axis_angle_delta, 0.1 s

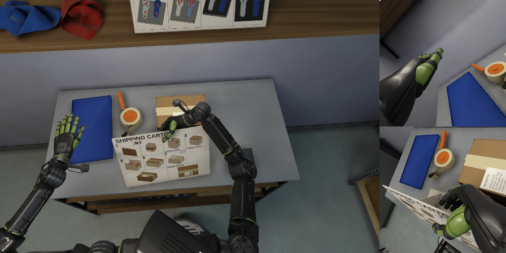R 514 33 239, -60 63 -49, 77 29 -57, 43, tips 15 17 124, 21 76 125, 4 75 125, -13 76 122, -27 77 110. L 503 387 272, 50 0 -86, -86 0 -50, 28, tips 56 -104 74, 26 -140 101, 4 -153 102, -17 -145 97, -40 -124 84. Base. Camera 67 -50 1237, 44 -3 -90, -6 -100 1

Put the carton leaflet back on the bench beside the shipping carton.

right position: 0.0 0.0 0.0; gripper: 4.4; thumb: 0.0 0.0 0.0; index: 0.0 0.1 0.0; middle: 0.0 0.2 0.0; ring: 0.0 0.1 0.0; little: 0.0 0.1 0.0
left position: 0.0 0.0 0.0; gripper: 2.8; thumb: 0.0 0.0 0.0; index: 0.0 -0.3 -0.4; middle: 0.0 0.0 0.0; ring: 0.0 0.0 -0.1; little: 0.0 -0.1 -0.1
base: 0.0 0.0 0.0
